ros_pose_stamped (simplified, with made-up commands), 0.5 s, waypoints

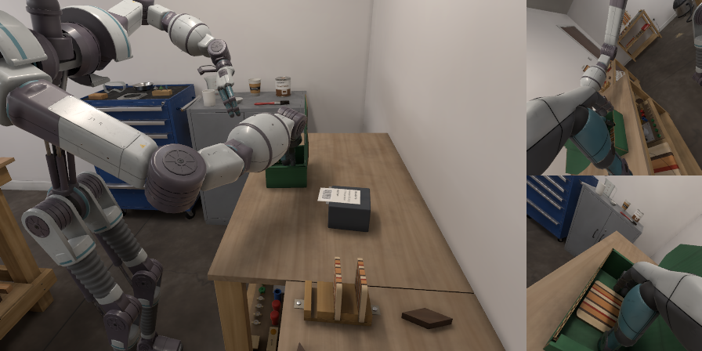R 634 255 23, 6 1 -100, -6 100 0, 97, tips 21 -2 153, 29 116 155, 6 115 155. L 411 395 213, 30 -9 -95, -21 96 -16, 119, tips 21 14 152, 30 -130 153, 6 -130 154. Base. Camera 730 -835 559, -16 88 -45, 99 15 -6
right_pose: {position: {x: 0.6341, y: 0.2549, z: 0.0230}, orientation: {x: -0.029, y: 0.999, z: 0.002, w: 0.028}}
right_gripper: {position: 0.0967}
right_thumb: {thumb_x: 0.0213, thumb_y: -0.0016, thumb_z: 0.1532}
right_index: {index_x: 0.0292, index_y: 0.1155, index_z: 0.1545}
right_middle: {middle_x: 0.0057, middle_y: 0.1154, middle_z: 0.1546}
left_pose: {position: {x: 0.4113, y: 0.3954, z: 0.2133}, orientation: {x: -0.119, y: 0.980, z: -0.064, w: 0.147}}
left_gripper: {position: 0.1190}
left_thumb: {thumb_x: 0.0212, thumb_y: 0.0139, thumb_z: 0.1517}
left_index: {index_x: 0.0300, index_y: -0.1302, index_z: 0.1532}
left_middle: {middle_x: 0.0061, middle_y: -0.1302, middle_z: 0.1544}
base: {forward: 0.0000, left: 0.0000, turn_left: 0.000}

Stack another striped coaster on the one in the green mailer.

right_pose: {position: {x: 0.6265, y: 0.2459, z: 0.0946}, orientation: {x: -0.029, y: 0.999, z: 0.003, w: 0.032}}
right_gripper: {position: 0.0978}
right_thumb: {thumb_x: 0.0214, thumb_y: -0.0011, thumb_z: 0.1532}
right_index: {index_x: 0.0302, index_y: 0.1167, index_z: 0.1546}
right_middle: {middle_x: 0.0058, middle_y: 0.1174, middle_z: 0.1546}
left_pose: {position: {x: 0.4111, y: 0.3954, z: 0.2134}, orientation: {x: -0.119, y: 0.980, z: -0.064, w: 0.147}}
left_thumb: {thumb_x: 0.0213, thumb_y: 0.0135, thumb_z: 0.1519}
left_index: {index_x: 0.0297, index_y: -0.1299, index_z: 0.1534}
left_middle: {middle_x: 0.0062, middle_y: -0.1301, middle_z: 0.1544}
base: {forward: 0.0000, left: 0.0001, turn_left: 0.000}
